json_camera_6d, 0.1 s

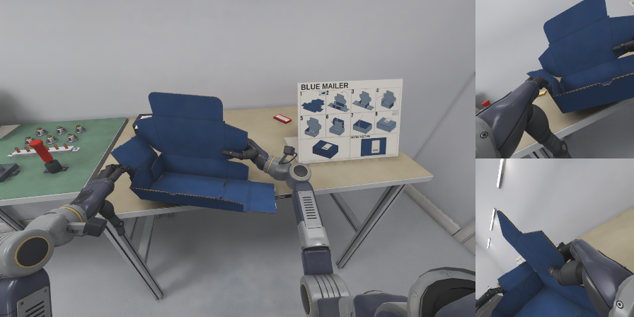R -38 -20 642, -99 12 -6, -13 -81 58, 0, tips 16 46 123, 21 60 124, 3 57 124, -12 52 121, -27 57 109. L -294 110 534, 22 34 91, 11 92 -37, 96, tips 15 36 106, 21 -130 107, -3 -130 107, -15 -131 105, -31 -125 83. Base. Camera 1361, 0 -78 -62
{"right": {"position": [-0.038, -0.020, 0.642], "rotation": [-0.024, -0.580, -0.814, -0.130, -0.806, 0.578], "gripper": 0.000, "thumb": [0.016, 0.046, 0.123], "index": [0.021, 0.060, 0.124], "middle": [0.003, 0.057, 0.124], "ring": [-0.012, 0.052, 0.121], "little": [-0.027, 0.057, 0.109]}, "left": {"position": [-0.294, 0.110, 0.534], "rotation": [0.968, -0.185, -0.168, 0.111, 0.921, -0.375], "gripper": 0.096, "thumb": [0.015, 0.036, 0.106], "index": [0.021, -0.130, 0.107], "middle": [-0.003, -0.130, 0.107], "ring": [-0.015, -0.131, 0.105], "little": [-0.031, -0.125, 0.083]}, "base": [0.000, 0.000, 0.000]}

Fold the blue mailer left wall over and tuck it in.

{"right": {"position": [-0.045, -0.010, 0.644], "rotation": [-0.032, -0.590, -0.807, -0.155, -0.795, 0.587], "gripper": 0.000, "thumb": [0.019, 0.071, 0.109], "index": [0.021, 0.046, 0.119], "middle": [0.004, 0.048, 0.121], "ring": [-0.012, 0.050, 0.120], "little": [-0.027, 0.057, 0.109]}, "left": {"position": [-0.273, 0.109, 0.536], "rotation": [0.970, -0.177, -0.168, 0.100, 0.916, -0.388], "gripper": 0.096, "thumb": [0.015, 0.036, 0.106], "index": [0.021, -0.130, 0.107], "middle": [0.008, -0.130, 0.108], "ring": [-0.013, -0.131, 0.105], "little": [-0.031, -0.125, 0.084]}, "base": [0.000, 0.000, 0.000]}
